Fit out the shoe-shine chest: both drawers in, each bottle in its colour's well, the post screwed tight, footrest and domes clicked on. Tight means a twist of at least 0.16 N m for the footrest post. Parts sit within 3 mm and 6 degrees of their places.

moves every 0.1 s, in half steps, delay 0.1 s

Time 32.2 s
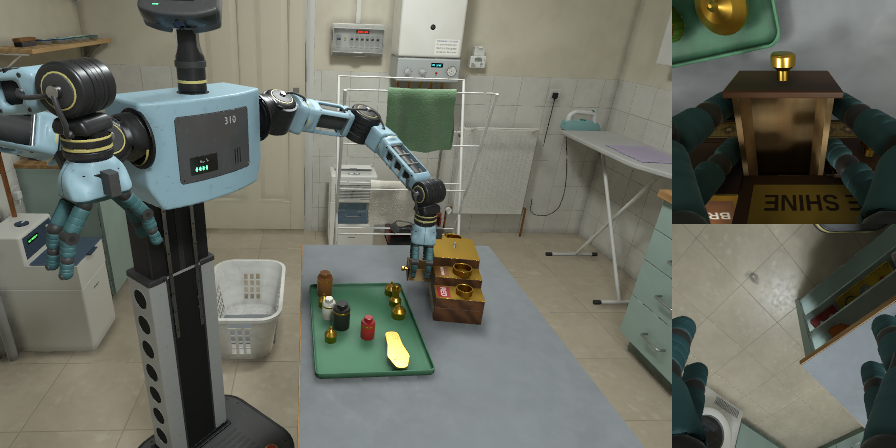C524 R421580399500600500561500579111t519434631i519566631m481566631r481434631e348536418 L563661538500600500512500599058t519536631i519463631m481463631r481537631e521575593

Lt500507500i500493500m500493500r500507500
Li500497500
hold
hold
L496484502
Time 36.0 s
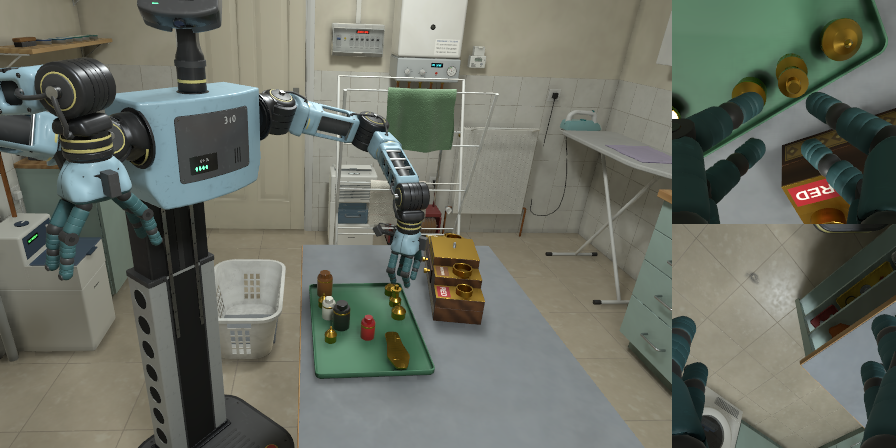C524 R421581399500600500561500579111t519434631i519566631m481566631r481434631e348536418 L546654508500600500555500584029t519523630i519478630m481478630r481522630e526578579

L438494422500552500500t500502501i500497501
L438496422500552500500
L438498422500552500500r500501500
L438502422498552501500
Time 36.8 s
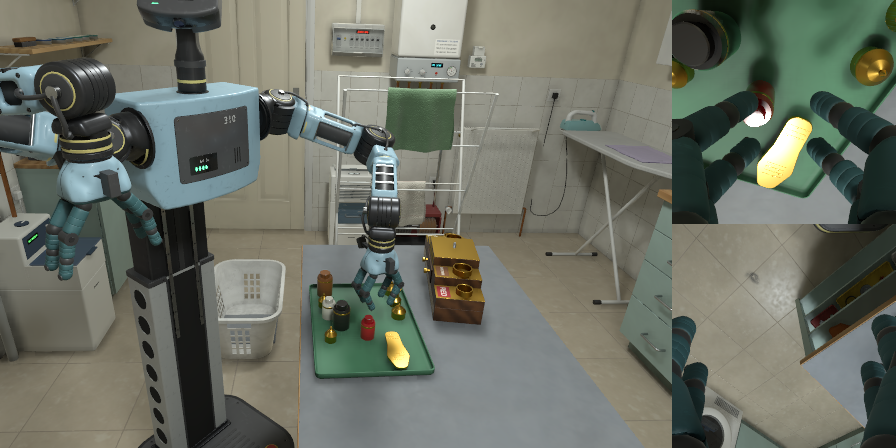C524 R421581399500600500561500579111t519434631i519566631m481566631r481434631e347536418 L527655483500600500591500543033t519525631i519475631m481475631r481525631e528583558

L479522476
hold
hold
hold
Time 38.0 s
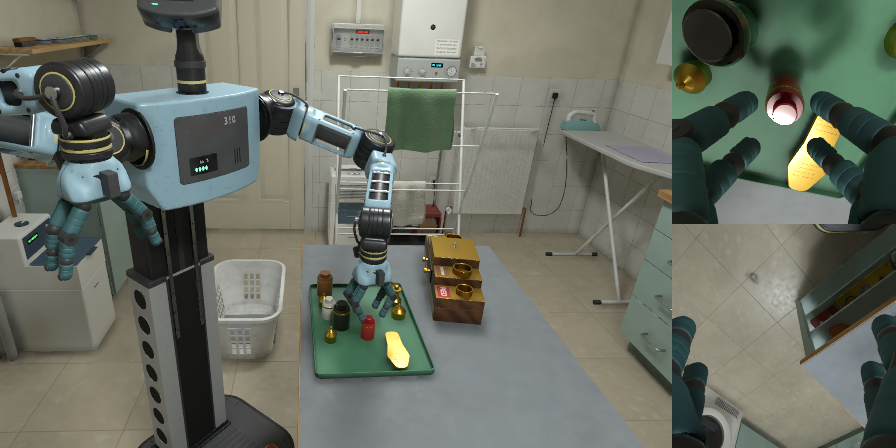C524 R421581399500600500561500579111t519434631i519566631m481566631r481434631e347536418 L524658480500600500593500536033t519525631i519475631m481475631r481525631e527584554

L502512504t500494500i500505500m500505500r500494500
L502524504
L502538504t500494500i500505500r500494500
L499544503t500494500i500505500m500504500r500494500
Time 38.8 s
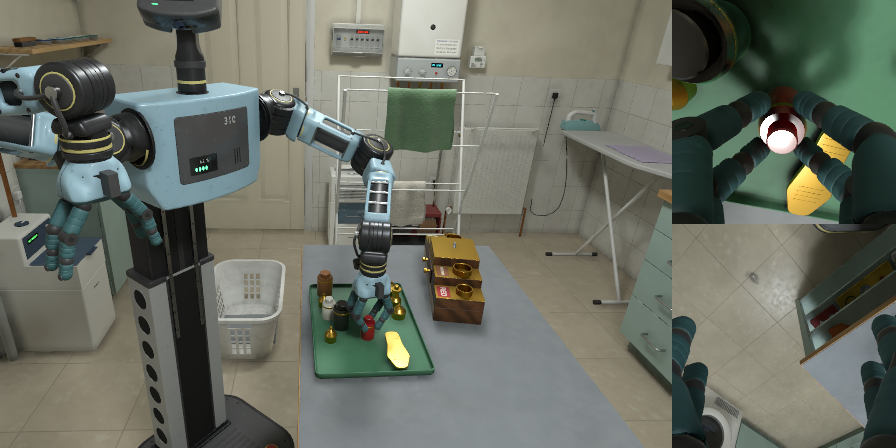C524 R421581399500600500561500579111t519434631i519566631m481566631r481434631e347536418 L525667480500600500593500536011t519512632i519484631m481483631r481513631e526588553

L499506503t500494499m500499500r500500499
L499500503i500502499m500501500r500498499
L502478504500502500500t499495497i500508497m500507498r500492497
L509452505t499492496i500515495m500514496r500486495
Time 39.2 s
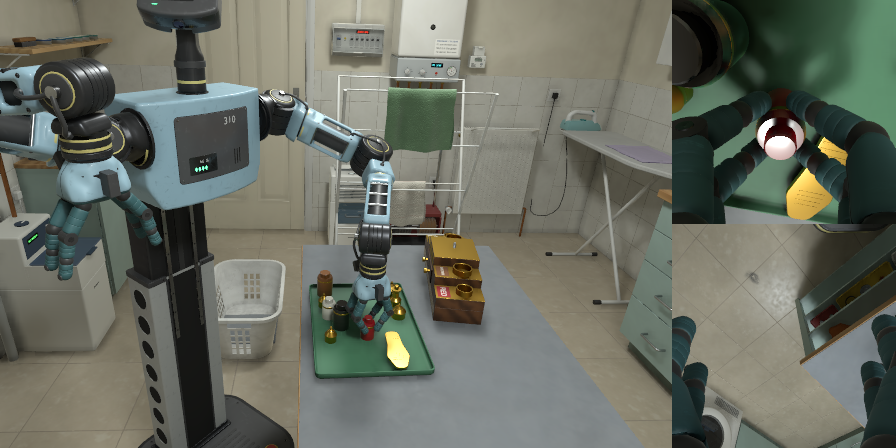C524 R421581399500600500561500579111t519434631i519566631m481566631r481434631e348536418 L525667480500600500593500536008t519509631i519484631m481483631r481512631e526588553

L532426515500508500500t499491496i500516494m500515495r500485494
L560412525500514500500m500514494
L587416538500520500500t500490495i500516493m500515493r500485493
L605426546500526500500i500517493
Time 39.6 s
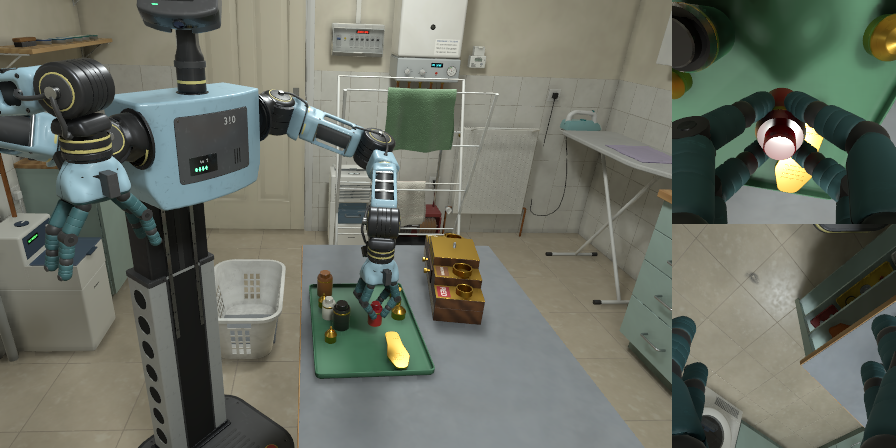C524 R421581399500600500561500579111t519434631i519566631m481566631r481434631e347536418 L532655483500600500595500530005t519508631i519486631m481486631r481510631e528582558

L617442550500528500500
L622452552500530500500
L627460552500530500500
L628466556500530500500
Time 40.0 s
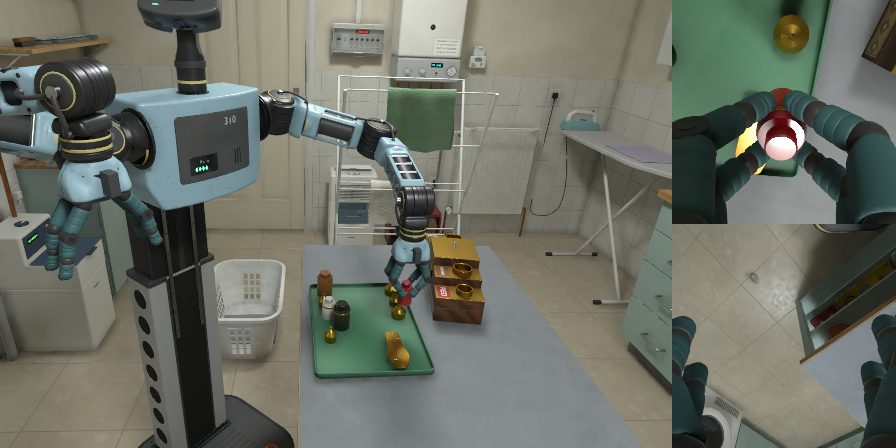C524 R421581399500600500561500579111t519434631i519566631m481566631r481434631e347536418 L551647491500600500599500514004t520507630i519487631m481486630r481510630e529577563

L628472556499530498500
L628476556499530498500
L628484554499530498500
L622492552499530498500
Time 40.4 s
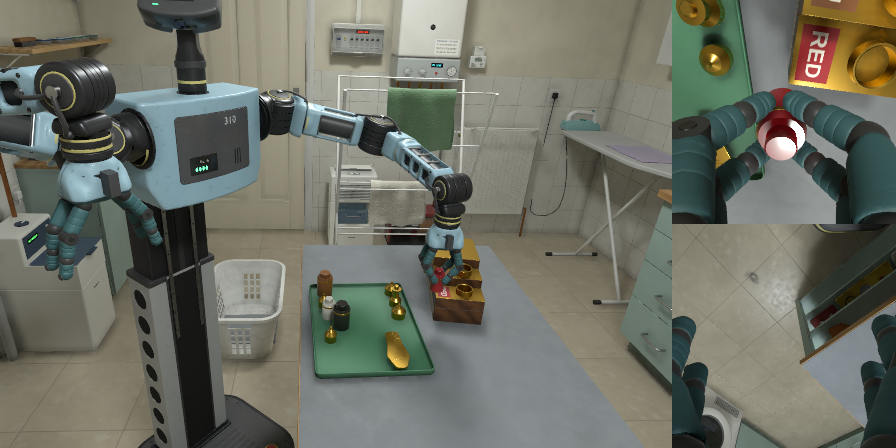C524 R421580399500600500561500579111t519434631i519566631m481566631r481434631e347536418 L569643498499600500600501500004t520507630i519487631m481486630r481510630e530575563

L599506542501524497500
L572518534501518497500
L541518520
hold
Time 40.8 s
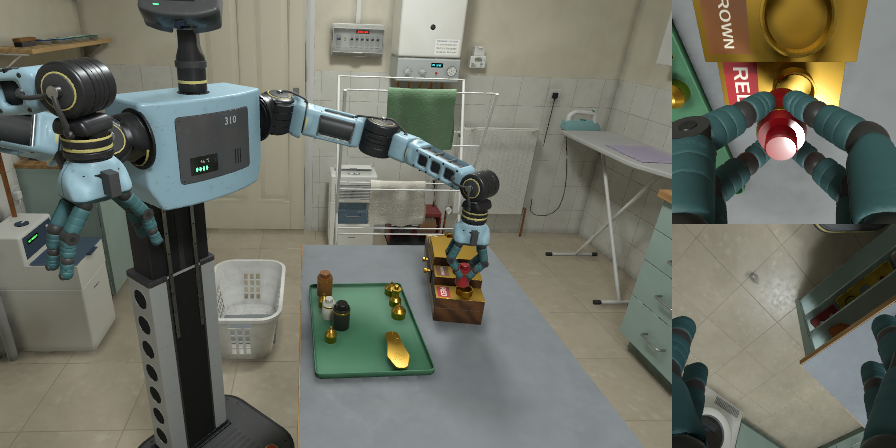C524 R421580399500600500561500579111t519434631i519566631m481566631r481434631e347536419 L585644504499600500599501487004t520507630i519487631m481486630r481510630e530575557

L504504505
hold
hold
L500502500
L500508500
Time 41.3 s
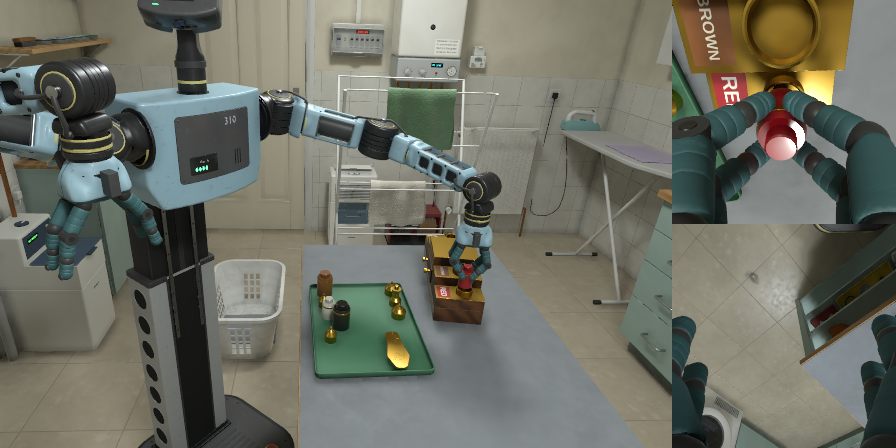C524 R421580399500600500561500579111t519434631i519566631m481566631r481434631e347536419 L586646505500600500599500486004t520507630i519487631m481486630r481510630e529576555

L500516500
L498524501
L498528501
L498528501
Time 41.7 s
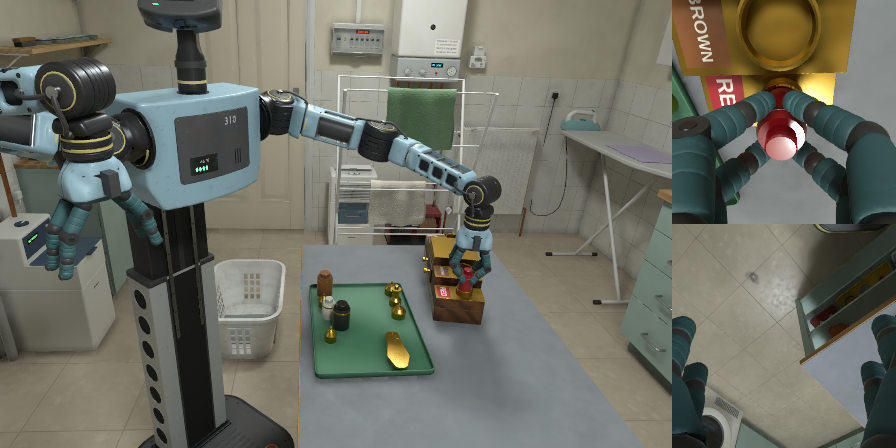C524 R421580399500600500561500579111t519434631i519566631m481566631r481434631e347536419 L587649505500600500599500486004t520507630i519487631m481486630r481510630e529577553

L499520503
hold
hold
hold
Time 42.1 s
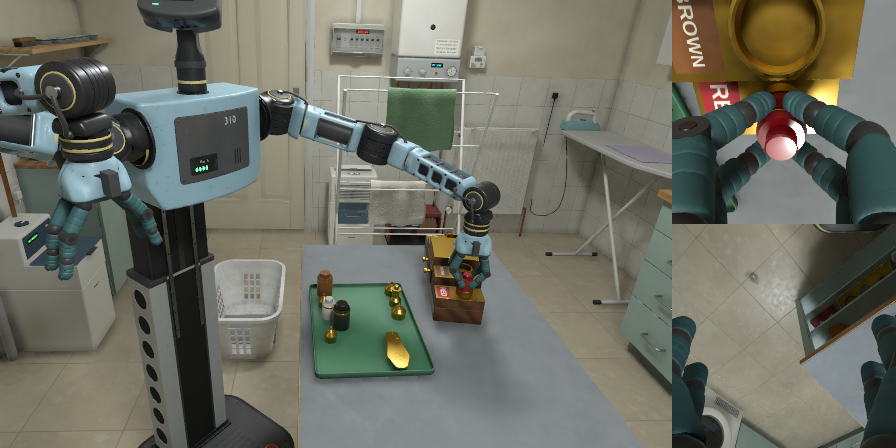C524 R421580399500600500561500579111t519434631i519566631m481566631r481434631e347536419 L587651505500600500599500486004t520507630i519487631m481486630r481510630e529578552

hold
L498502501t499492496i500515493
Lt499498498i500509496m500508497r500492496
Lt499509501i500497499m500497500r500505500
Lt499517502i500489501m500489501r500514501
Lt499517501i500488501m500488501r500514501
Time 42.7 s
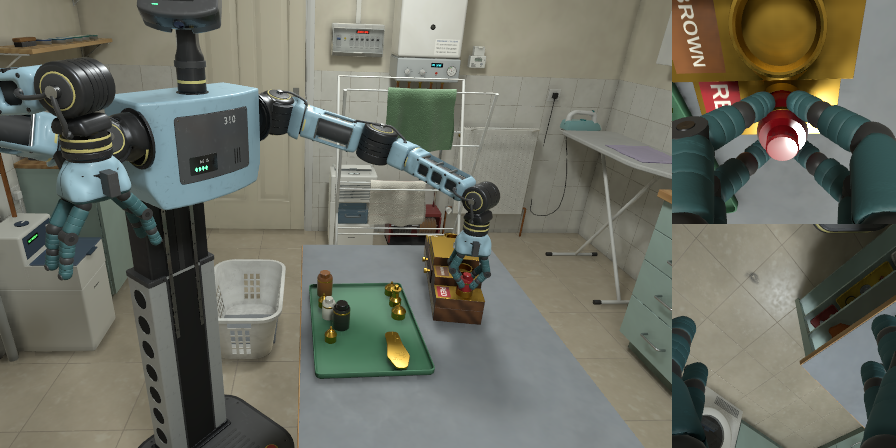C524 R421581399500600500561500579111t519434631i519566631m481566631r481434631e347536418 L587651505500600500599500486016t519515631i519484630m481483630r481515631e529578552

Lt499513501i500488501m500489501r500513501
Lt500504500i500495500m500496500r500505500
L497498503i500499500m500499500
L497494503
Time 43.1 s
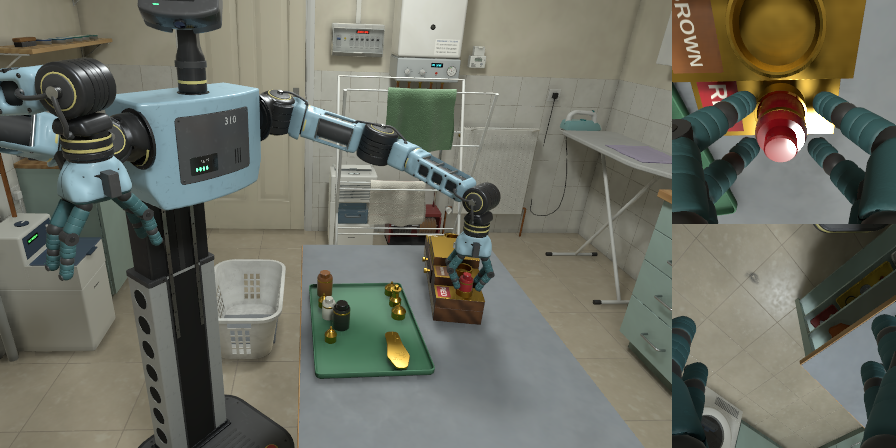C524 R421580399500600500561500579111t519434631i519566631m481566631r481434631e347536419 L587652505500600500599500486036t519526631i519474631m481474631r481526631e529578552

L497472503t500499500
L494446502
L478430500500494500500
L454430499500488500500
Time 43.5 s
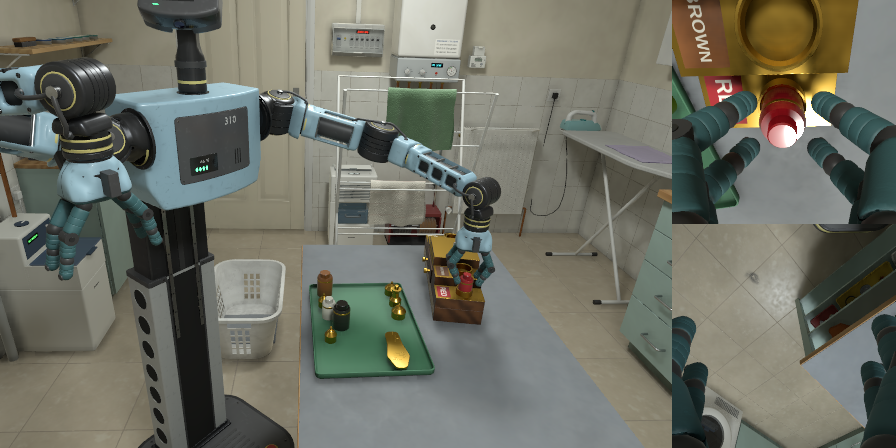C524 R421581399500600500561500579111t519434631i519566631m481566631r481434631e347536419 L586647505500600500599500486035t519525631i519475631m481474631r481525631e529577554

L418446499500476500500
L384466497500468500500
L362482495499460503500e495486578
L351494494499458503500
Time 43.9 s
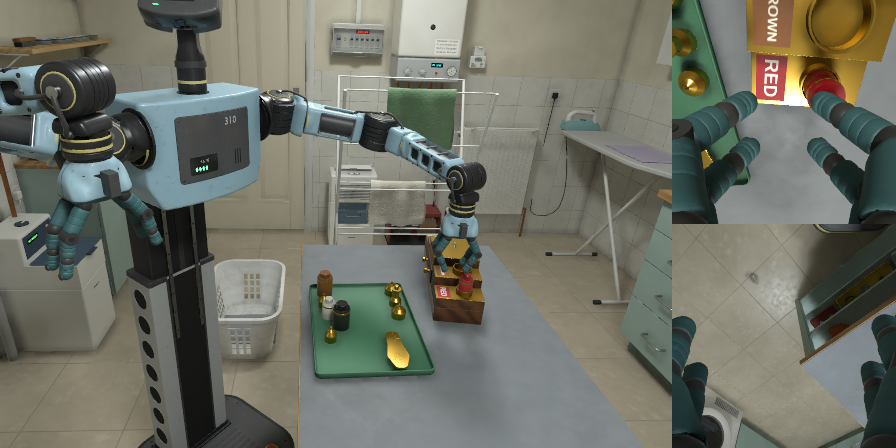C524 R421580399500600500561500579111t519434631i519566631m481566631r481434631e347536418 L571639504501600500600499501035t519525631i519475631m481475631r481525631e530573568

L346500493499456503500
L344502492499456503500
L344504492500454504500
L344508494500454504500
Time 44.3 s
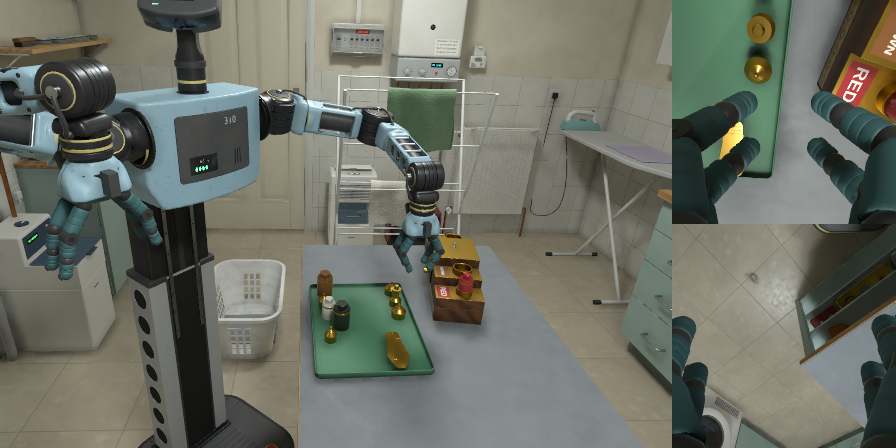C524 R421580399500600500561500579111t519434631i519566631m481566631r481434631e348536418 L548639502502600500597498525035t519525631i519475631m481475631r481525631e528572576

L346512493500456504500
L348518492499456503500
L348526492499456503500
L353538493501458502500
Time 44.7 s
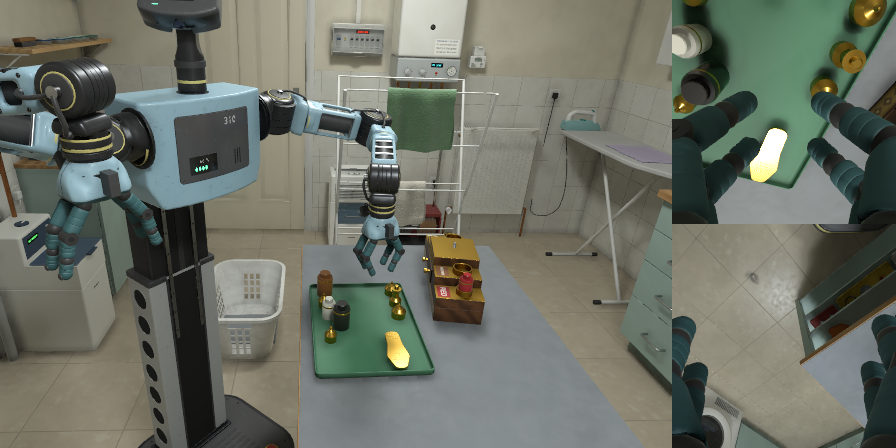C524 R421580399500600500561500579111t519434631i519566631m481566631r481434631e348536418 L527641501501600500589499545035t519525631i519475631m481475631r481525631e528574577

L361556493501460502500
L377572494499464503500
L408578496499474503500e493546466
L442574500499484503500e492536475
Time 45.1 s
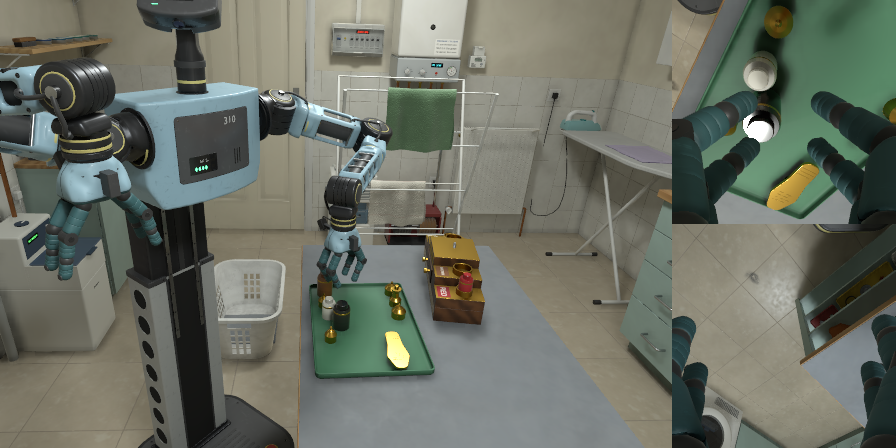C524 R421581399500600500561500579111t519434631i519566631m481566631r481434631e348536418 L504651499501600500577499564034t519525631i519475631m481475631r481525631e527582571

L470552501
hold
hold
hold
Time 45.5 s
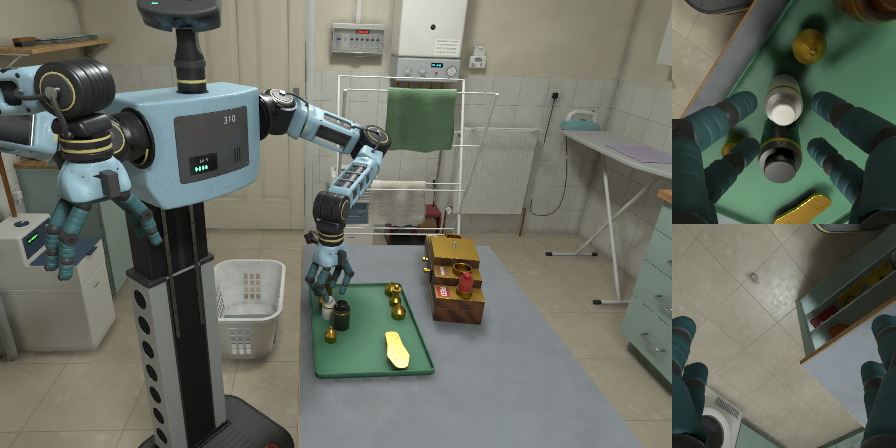C524 R421581399500600500561500579111t519434631i519566631m481566631r481434631e348536418 L501658499500600500575500567034t519525631i519475631m481475631r481525631e526585569

hold
hold
L501512502t500494500i500505500m500505500r500495500
L501524502
L501538502t500494500i500505500m500505500r500495500
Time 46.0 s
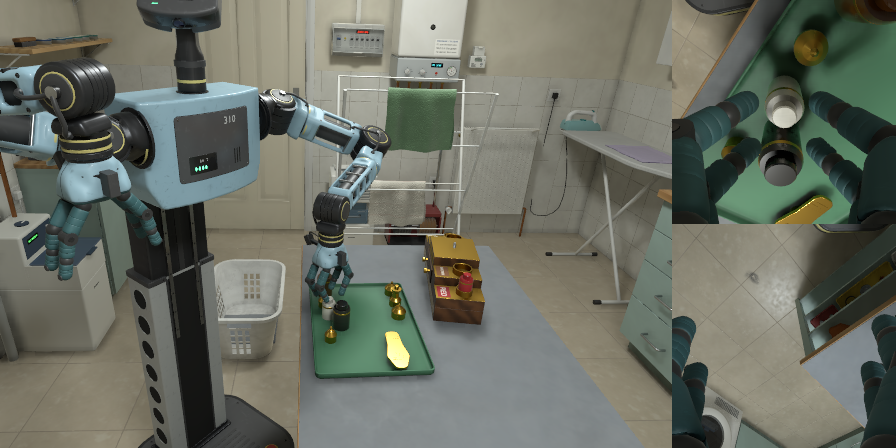C524 R421581399500600500561500579111t519434631i519566631m481566631r481434631e348536418 L501660499500600500575500567027t519521631i519478631m481478631r481522631e526586569

L501544502t500494500i500505500m500505500r500495500
L501544502t500494500i500505500m500505500r500495500
L501538502t500494500i500505500m500505500r500495500
L499524503t500494500i500505500m500505500r500495500
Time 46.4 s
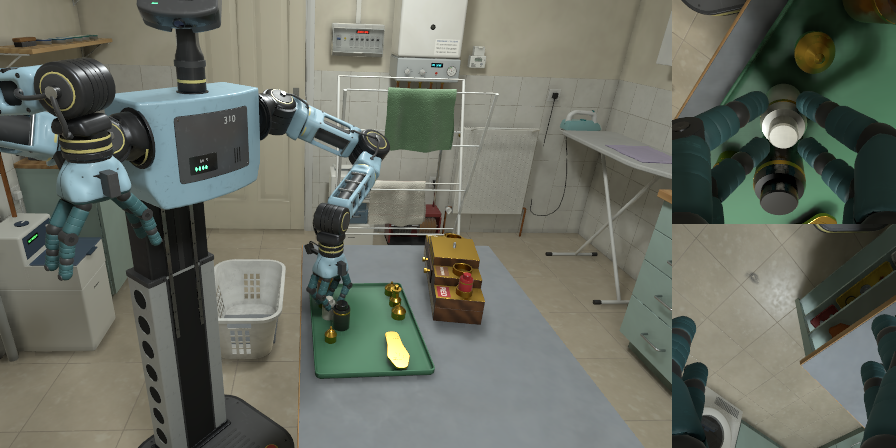C524 R421581399500600500561500579111t519434631i519566631m481566631r481434631e348536418 L501666499500600500575500567016t519515631i519483631m481483631r481517631e525588568

Lt500499500i500505500m500505500r500495500
Li500501500m500499500r500495500
L502498504t500496498i500504498m500504498r500496498
L506478509t500491497i500509496m500510496r500491496
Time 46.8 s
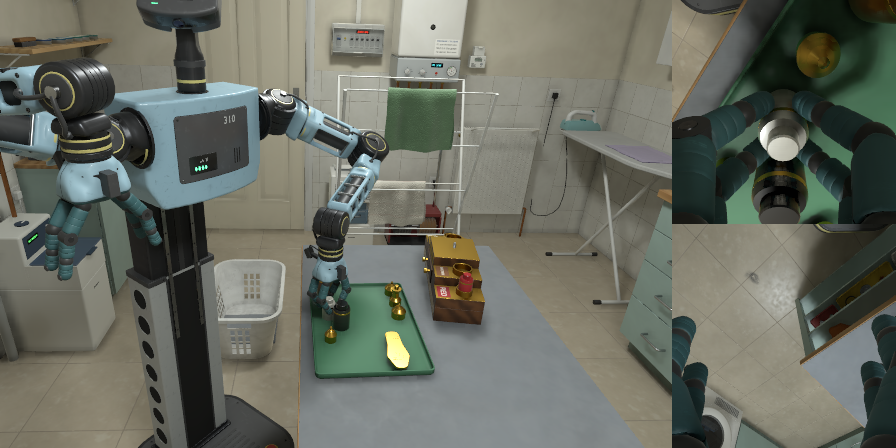C524 R421581399500600500561500579111t519434631i519566631m481566631r481434631e348536418 L501668499500600500575500567010t519512631i519486631m481484631r481514631e525589568

L516456517500504500500t500488495i500515493m500517493r500485493
L539436538500510500500i500516493m500517493r500485493
L563428559500518500500
L583428577500524500500i500512495
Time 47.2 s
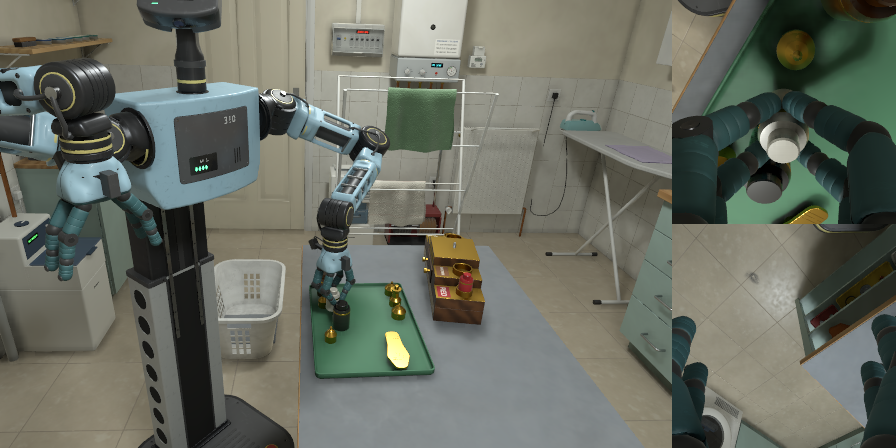C524 R421581399500600500561500579111t519434631i519566631m481566631r481434631e347536418 L506660504500600500577500563000t520506629i519491629m481486630r481513631e525584575

L595434587500526500500
L600442593500528500500
L603446594500528500500
L603452594500528500500
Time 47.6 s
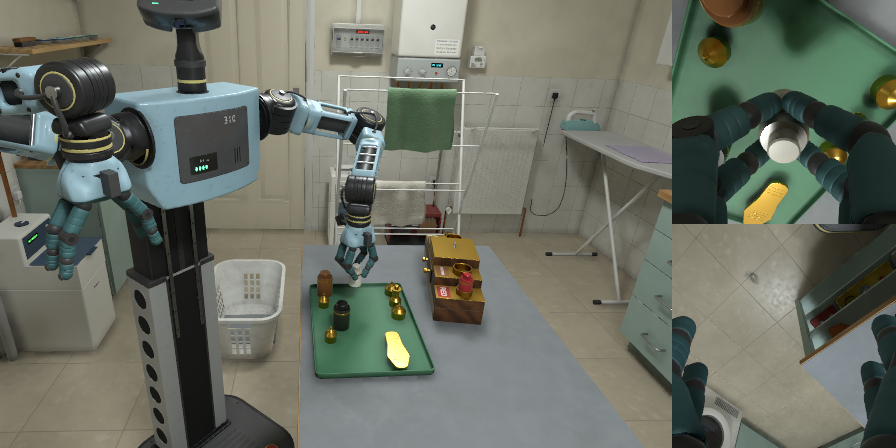C524 R421580399500600500561500579111t519434631i519566631m481566631r481434631e347536418 L519651516500600500585501553000t520506629i519491629m481486630r481513631e523576587

L605454595501528497500
L604456596501530497500
L606456597501530497500
L604458598502530499500
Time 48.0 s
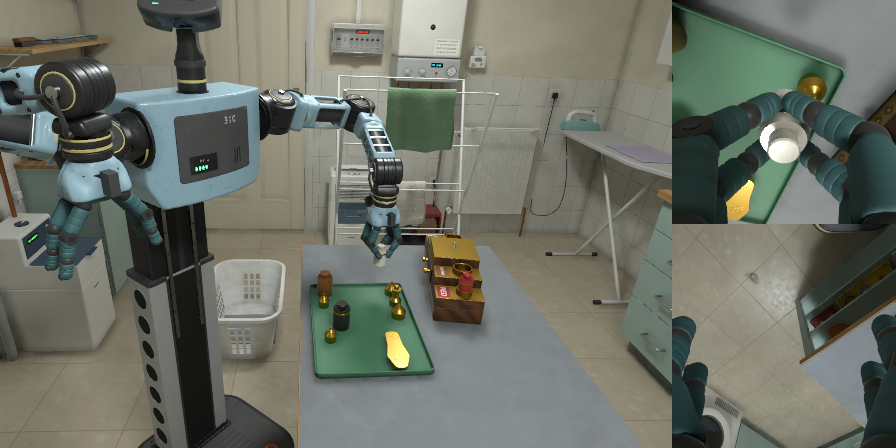C524 R421580399500600500561500579111t519434631i519566631m481566631r481434631e348536418 L538643532500600500593500537000t520506629i519491629m481486630r481513631e515568603

L606460597500530500500
L606462597500530500500
L606464597500530500500
L606468597501530497500
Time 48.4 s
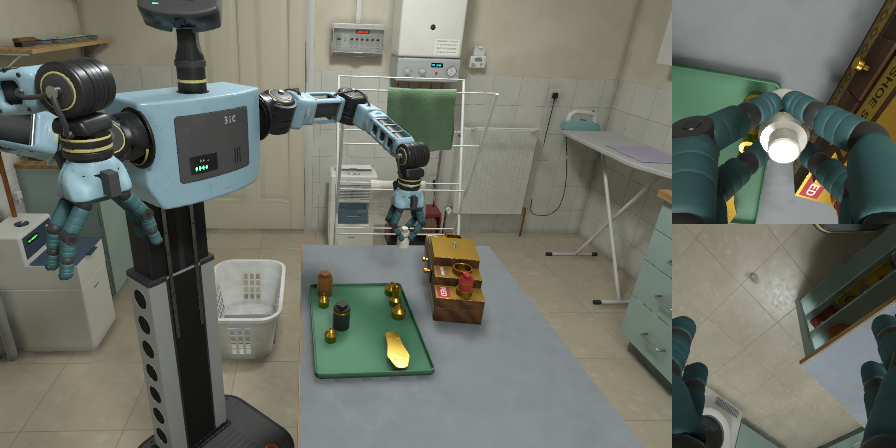C524 R421580399500600500561500579111t519434631i519566631m481566631r481434631e348536418 L553638545499600499597501523000t520506629i519491629m481486630r481513631e512565607

L606470597501530497500
L606476597501530497500
L607482599501532497500
L607492599501532497500
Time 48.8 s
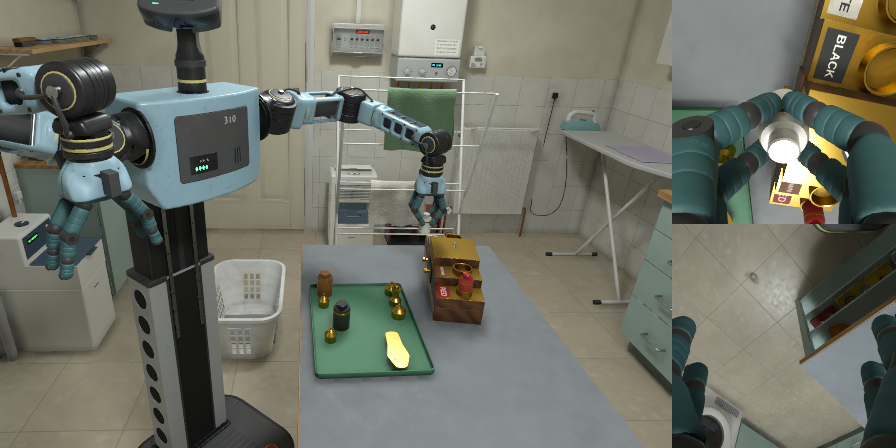C524 R421580399500600500561500579111t519434631i519566631m481566631r481434631e348536418 L573633563499600499600501505000t520506629i519491629m481486630r481513631e512564607

L607504599501530497500
L602528592501528497500e544518448
L589552582502526499500e547522434
L565566560503520497500
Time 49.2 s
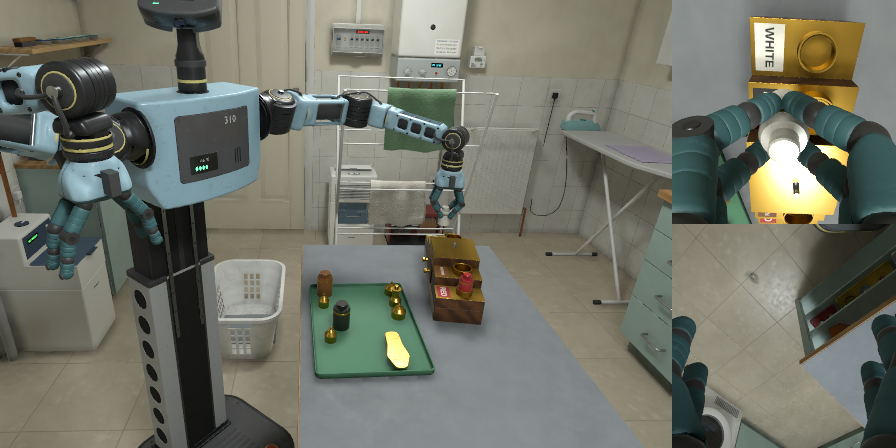C524 R421580400500600500561500579111t519434631i519566631m481566631r481434631e348536418 L587635576499600499600501491000t520506629i519491629m481486630r481513631e516566602

L541566537
L518548518503506497500
L506528509
hold
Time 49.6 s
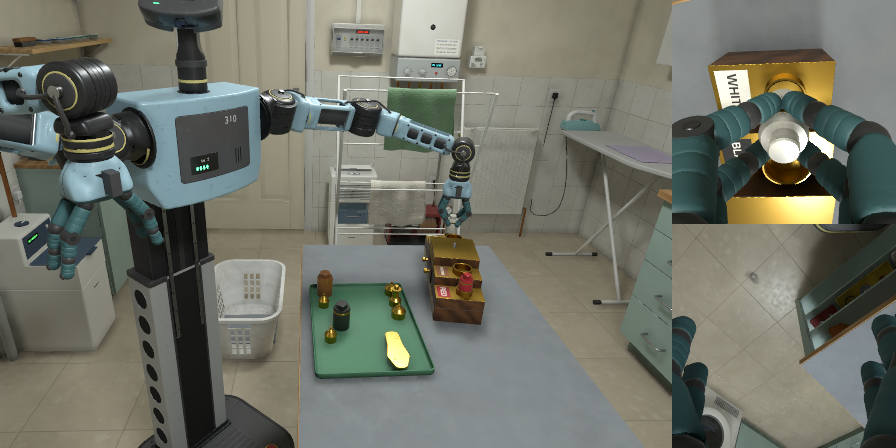C524 R421580399500600500561500579111t519434631i519566631m481566631r481434631e347536418 L595645582499600499599501484000t520506629i519491629m481486630r481513631e521570594

hold
hold
hold
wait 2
L497496499
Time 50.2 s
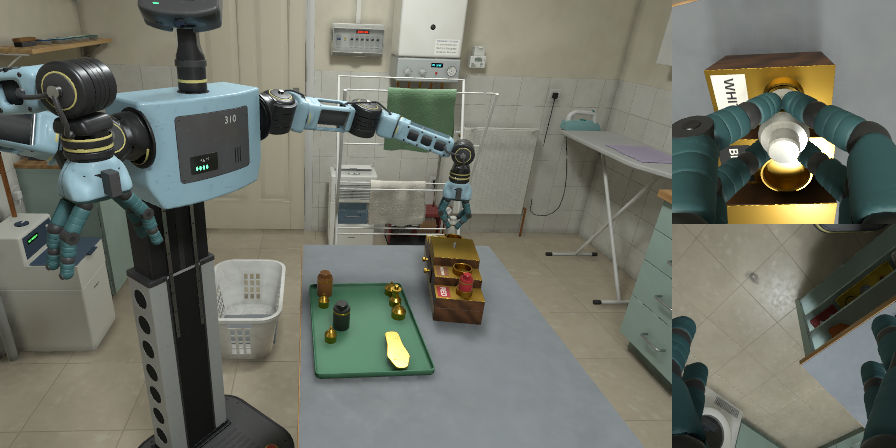C524 R421580399500600500561500579111t519434631i519566631m481566631r481434631e348536418 L595646582500600500599500484000t520506629i519491629m481486630r481513631e521571593

L497496497
hold
hold
hold
hold
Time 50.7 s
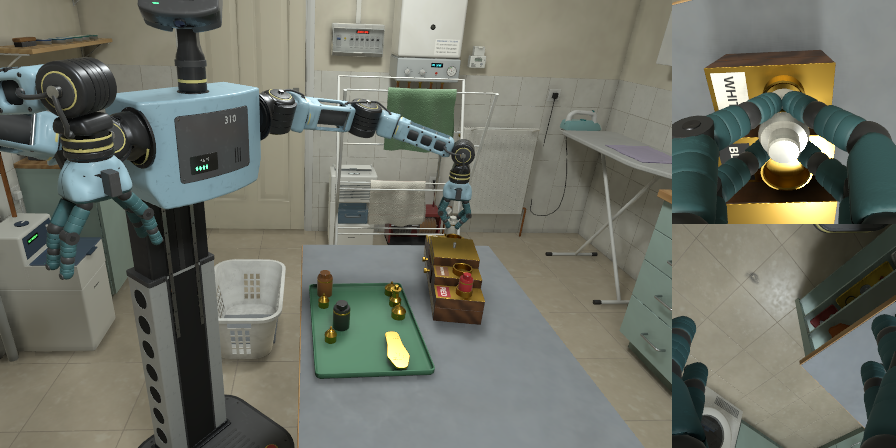C524 R421580399500600500561500579111t519434631i519566631m481566631r481434631e348536418 L595646582500600500599500484000t520506629i519491629m481486630r481513631e521570593

L496502500
L496506500
L496514500
L498522501
L498528501
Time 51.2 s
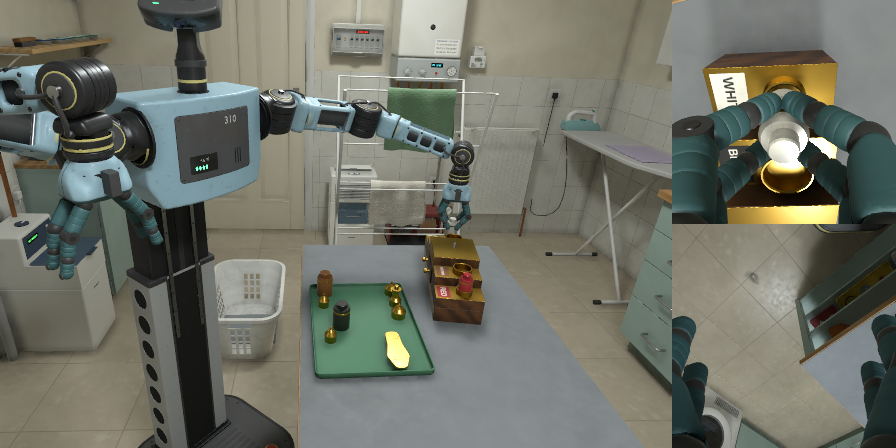C524 R421580400500600500561500579111t519434631i519566631m481566631r481434631e348536418 L594647582500600500599500484000t520506629i519491629m481486630r481513631e521571593

L498528501
L498520501
hold
hold
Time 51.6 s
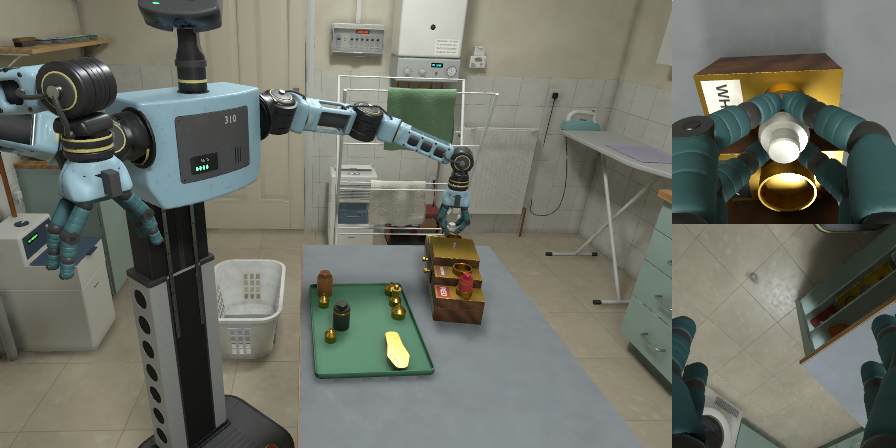C524 R421580399500600500561500579111t519434631i519566631m481566631r481434631e348536418 L595651582500600500599500484000t520506629i519491629m481486630r481513631e522573591

hold
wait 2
Lt499496498i500509496m500512495r500488495
Lt499507501i500497500m500501499r500499499
Lt499519502i500484501m500489500r500512500
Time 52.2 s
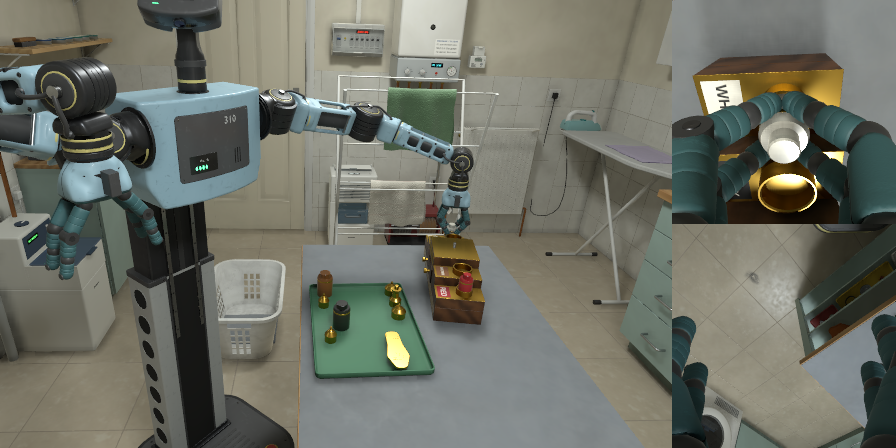C524 R421580399500600500561500579111t519434631i519566631m481566631r481434631e348536418 L595651582500600500599500484000t520507629i519491629m481486630r481513631e522573591

Lt499522502i500480502m500485501r500516501
Lt499519501i500480502m500484501r500516501
Lt500508500i500489500m500491500r500508500
L496498502t500502500i500496500m500497500
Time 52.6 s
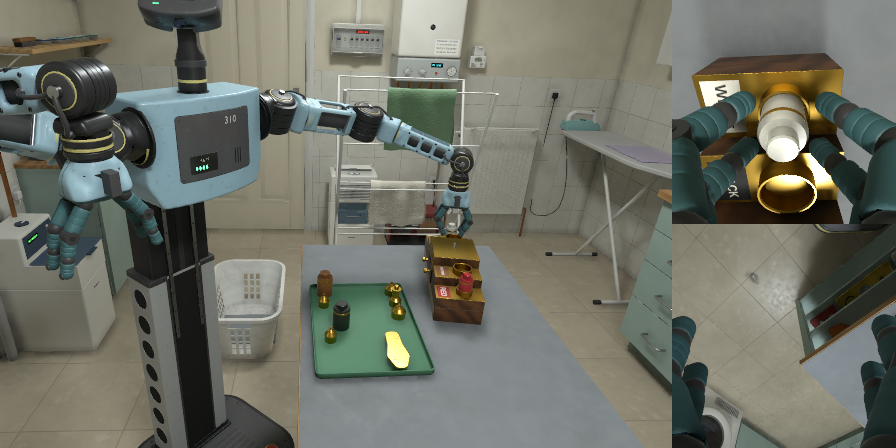C524 R421580399500600500561500579111t519434631i519566631m481566631r481434631e348536418 L595652582500600500599500484044t519530631i519470631m481471631r481529631e522573591

hold
L496486502t500499500i500501500
L497462499
L485438491
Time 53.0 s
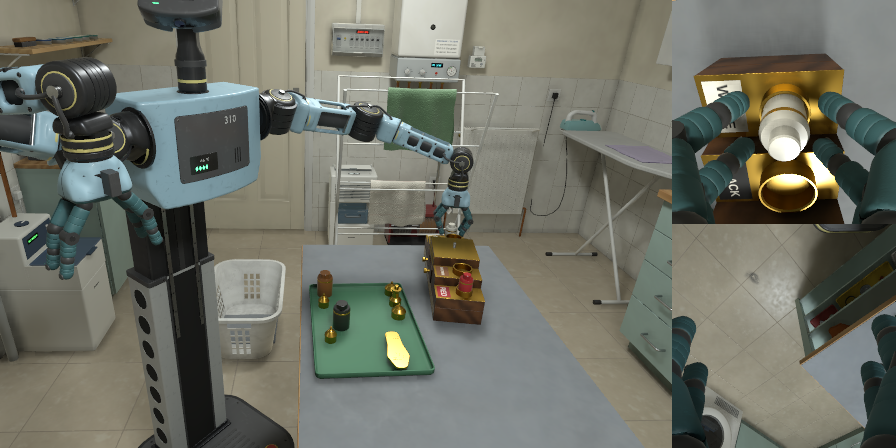C524 R421580399500600500561500579111t519434631i519566631m481566631r481434631e347536418 L594650582500600500599500484044t519530631i519470631m481470631r481530631e522572592

L461424477
L431428463
L404448448
L384472437
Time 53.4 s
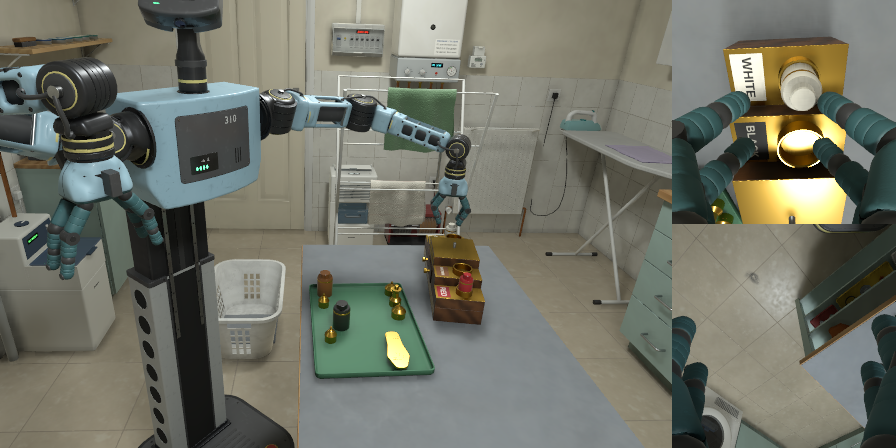C524 R421580400500600500561500579111t519434631i519566631m481566631r481434631e348536418 L589640578501600500599499484044t519530631i519470631m481471631r481530631e518568599

L375490430
L372500429
L371506427
L371510427
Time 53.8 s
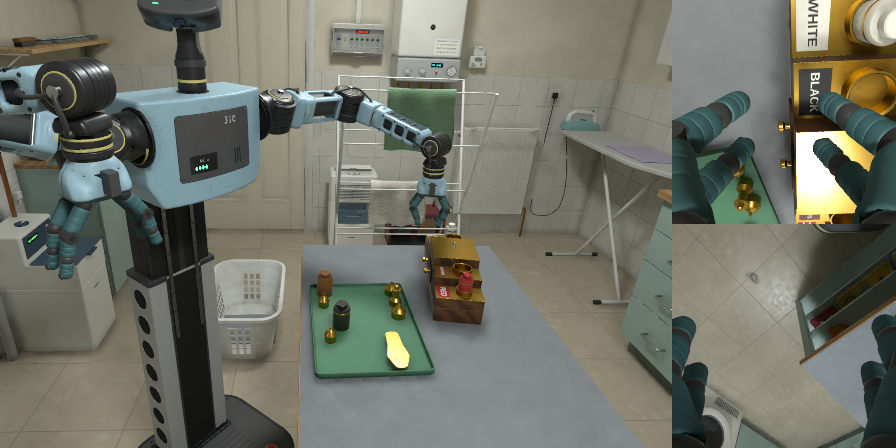C524 R421580399500600500561500579111t519434631i519566631m481566631r481434631e348536418 L568638566501600501599499484044t519530631i519470631m481471631r481530631e508563611

L371514427
L372516429
L372518429
L374520428
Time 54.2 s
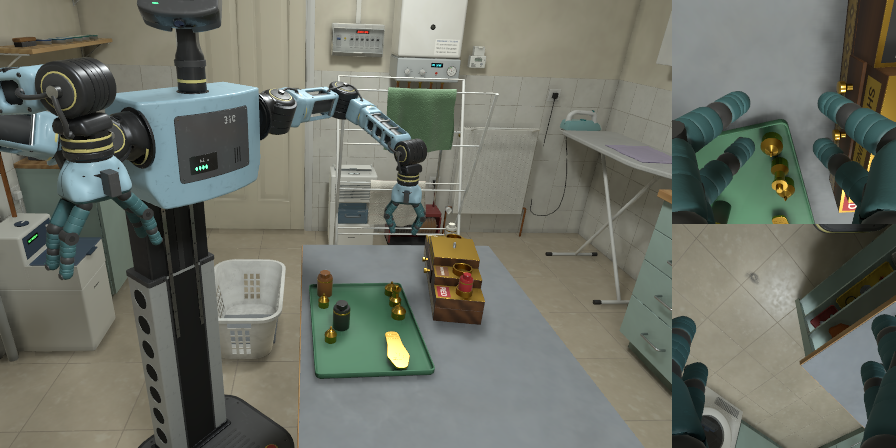C524 R421580399500600500561500579111t519434631i519566631m481566631r481434631e348536418 L548641555501600501599499484044t519530631i519470631m481471631r481530631e505562613

L374522428
L374522428
L372524429
L372524429
